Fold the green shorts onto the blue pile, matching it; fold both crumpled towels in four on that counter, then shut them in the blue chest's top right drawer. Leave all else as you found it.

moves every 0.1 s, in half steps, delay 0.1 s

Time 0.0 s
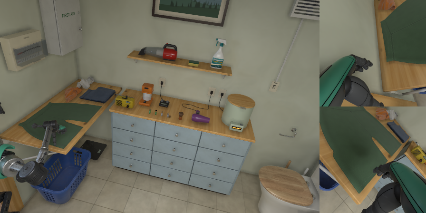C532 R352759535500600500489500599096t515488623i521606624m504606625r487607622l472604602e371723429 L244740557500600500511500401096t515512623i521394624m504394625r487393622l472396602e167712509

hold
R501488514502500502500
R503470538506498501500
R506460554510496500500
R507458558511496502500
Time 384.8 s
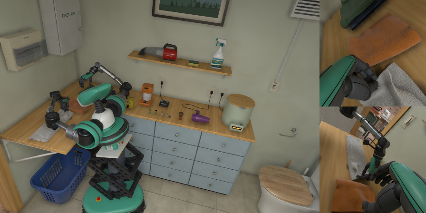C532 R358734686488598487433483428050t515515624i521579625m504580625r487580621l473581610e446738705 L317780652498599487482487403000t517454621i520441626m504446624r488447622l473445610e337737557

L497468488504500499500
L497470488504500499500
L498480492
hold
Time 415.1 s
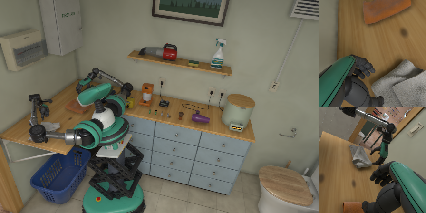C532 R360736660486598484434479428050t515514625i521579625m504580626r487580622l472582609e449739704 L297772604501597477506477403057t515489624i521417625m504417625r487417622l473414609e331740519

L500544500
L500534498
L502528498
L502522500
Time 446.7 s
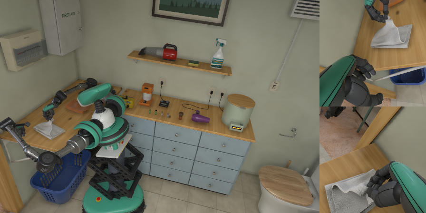C532 R317756584500600500401500484000t517545621i521558625m505556624r487553622l472555609e374718667 L299753522500600500527500404044t515482625i521424625m504424625r488423621l472422609e368739462

R486488474
R488490476
R494494485
R499498494
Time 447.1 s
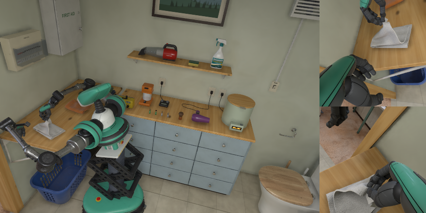C532 R314754579500600500401500484000t517545621i521558625m505556624r487553622l472555609e372717662 L299753522500600500527500404044t515482625i521424625m504424625r488423621l472422609e368739462

hold
hold
R502504489
R502508481
R501512479
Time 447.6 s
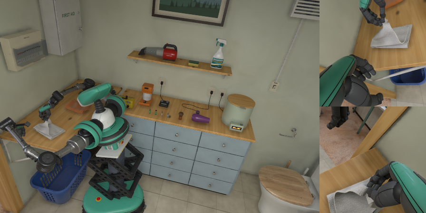C532 R314754577500600500401500484000t517545622i521558625m505556624r487553622l472555609e371717660 L299753522500600500527500404044t515482625i521424625m504424625r488423621l472422609e368739462

R502512483
R506512488
R506510492
R506512492e501494496
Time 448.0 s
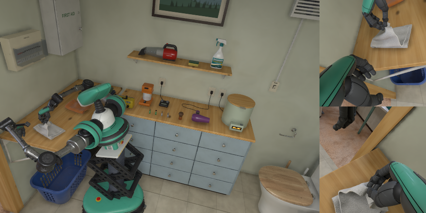C532 R315758574500600500401500484000t517545622i521558625m505556624r487553622l472555609e370718658 L299753522500600500527500404044t515482625i521424625m504424625r488423621l472422609e368739462

R507512494e500498498
R507512496e498504500
R505514497e498504500
R504508499
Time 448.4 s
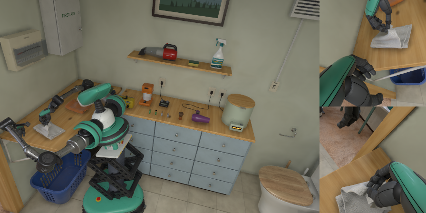C532 R316761573500600500401500484000t517545622i521558625m505556624r487553622l472555609e370718658 L299753522500600500527500404044t515482625i521424625m504424625r488423621l472422609e368739462

hold
hold
hold
hold
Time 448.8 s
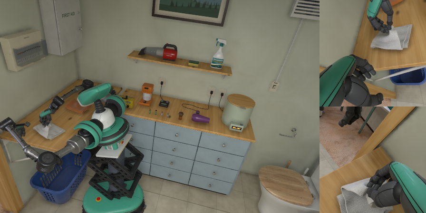C532 R317761573500600500401500484000t517545622i521558625m505556624r487553622l472555609e370718658 L299753522500600500527500404044t515482625i521424625m504424625r488423621l472422609e368739462

hold
hold
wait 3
R505502511500502500500
R507504521500504500500
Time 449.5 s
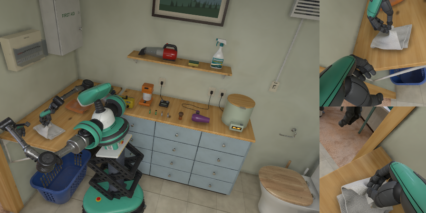C532 R317761574500600500401500484000t517545622i521558625m505556624r487553622l472555609e370718659 L299753522500600500527500404044t515482625i521424625m504424625r488423621l472422609e368739462

R508506525500504500500
R510506524500504500500
R512508524500506500500
R511510522
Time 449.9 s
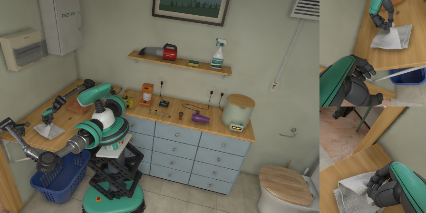C532 R319763579500600500401500488000t517545622i521558625m505556624r487553622l472555609e372719664 L299753522500600500527500404044t515482625i521424625m504424625r488423621l472422609e368739462

R511510520500504500500
R510510518500506500500
R512512518500506502500
R514512515501504504500
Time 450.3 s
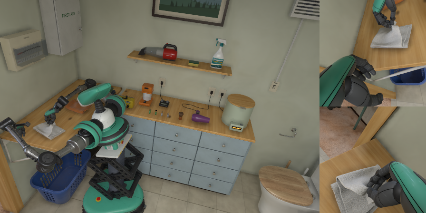C532 R322766583498600500400498492000t517545622i521558625m505556624r487553622l472555609e374720667 L299753522500600500527500404044t515482625i521424625m504424625r488423621l472422609e368739462

R516514515499504506500
R516516515500506508500
R515518513500506508500e509498514
R517518511501506506500m500496499e509494512
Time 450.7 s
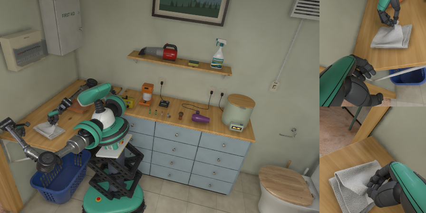C532 R324769586493600499400493495000t517545621i521558625m505556624r487553622l472555609e376720671 L299753522500600500527500404044t515482625i521424625m504424625r488423621l472422609e368739462

R519520510501506506500
R521522510500506508500
R521524510499506506500t501514494r500499500
R518522508499504506500
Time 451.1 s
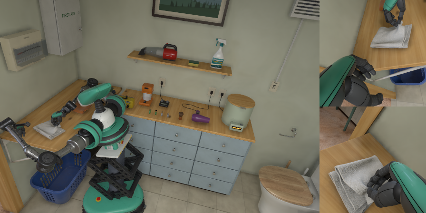C532 R328774588488599500401488500000t517545622i521558625m504556624r487553622l472555609e377721673 L299753522500600500527500404044t515482625i521424625m504424625r488423621l472422609e368739462

R511514504501502504500
hold
hold
hold
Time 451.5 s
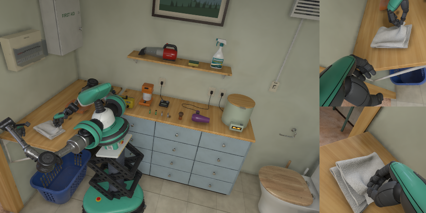C532 R330775589486599500401486501000t517545622i521558625m504556624r487552622l472555609e377722673 L299753522500600500527500404044t515482625i521424625m504424625r488423621l472422609e368739462

hold
R504504499499500504500
R507508496499500506500
R507510496499500506500
R507510496499498506500
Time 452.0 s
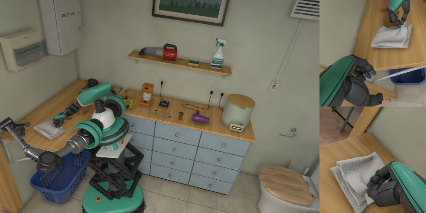C532 R330776588483599500401483501000t517545622i521558625m504556624r487552622l472555609e377722673 L299753522500600500527500404044t515482625i521424625m504424625r488423621l472422609e368739462

R507510496500498508500
R508510498502498508500
R507510496501500506500
R507510496499500506500
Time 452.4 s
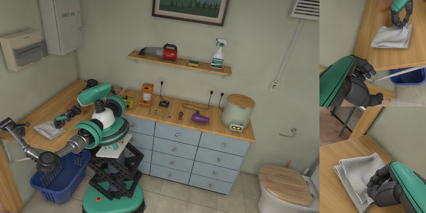C532 R332779588478597500403478499000t517545622i521558625m504556624r487552622l472555609e376723672 L299753522500600500527500404044t515482625i521424625m504424625r488423621l472422609e368739462

hold
hold
hold
hold
R502500500t500512495i499488496
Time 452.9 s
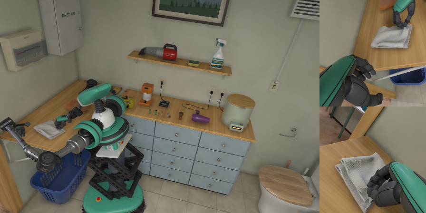C532 R332780587476597500403476500000t517545622i521558625m504556624r487552622l472555609e376724672 L299753522500600500527500404044t515482625i521424625m504424625r488423621l472422609e368739462

Rt499503499i500493498m500499500r500504500l500503500
R504500501t499492502i500499500m500503501r500507500l500506500
Rt498489503i500501500m500504501r500507500l500506500
R504500499t498486502i500505500m500507501r500507500l500507500
R506500499i500503500m500503500r500503500l500503500
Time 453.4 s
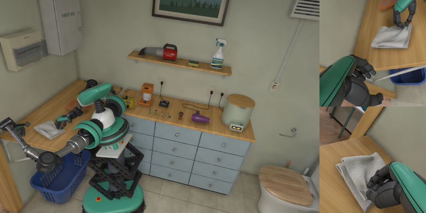C532 R333780587476597500403476499014t515533624i521561625m504561625r487561622l472563609e376724672 L299753522500600500527500404044t515482625i521424625m504424625r488423621l472422609e368739462

R506498501t500492500i500506500m500505500r500506500l500506500
R506498501t500499500i500502500m500502500r500502500l500503500
R506498501t501496500i500506500m500506500r500506500l500507500
R508496500t500499500i500502500m500503500r500503500l500503500
